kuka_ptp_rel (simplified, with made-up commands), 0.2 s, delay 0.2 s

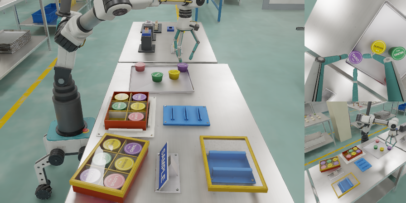R joints -29 141 41 80 -54 82 26, 646 -254 73, 0 0 -100, -100 5 0, 56, tips 0 -34 200, 30 17 200, -29 17 199. Torso joints 162. Base. Camera 317 -1563 598, 11 86 -50, 99 -13 -1

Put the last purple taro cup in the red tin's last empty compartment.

PTP_REL {A1 -0.42, A2 -0.06, A3 -0.31, A4 0.35, A5 -0.20, A6 -0.83, A7 0.11}
GRIP(55.5)
